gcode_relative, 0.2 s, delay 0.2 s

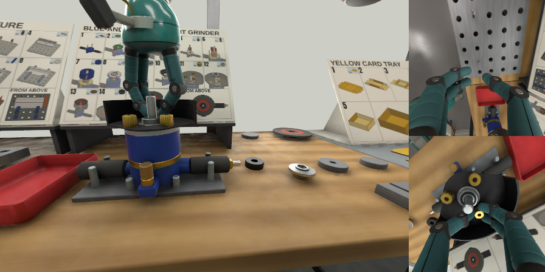R 453 43 121, 13 3 -99, 49 87 9, 7, tips 0 -12 145, 12 10 146, -12 15 147. L 372 452 195, 0 0 -100, 98 -17 0, 19, tips 0 19 145, 12 -18 146, -12 -18 147. Base. Head -6 16. Camera 189 -10 147, 96 -10 -27, -11 -99 0

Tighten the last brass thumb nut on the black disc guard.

T1 G91 G1 X0.1 Y-0.3 Z8.8 A0.0 B0.0 C0.0 S14.7
T2 G91 G1 X0.0 Y0.0 Z0.0 A0.0 B0.0 C0.0 S19.3
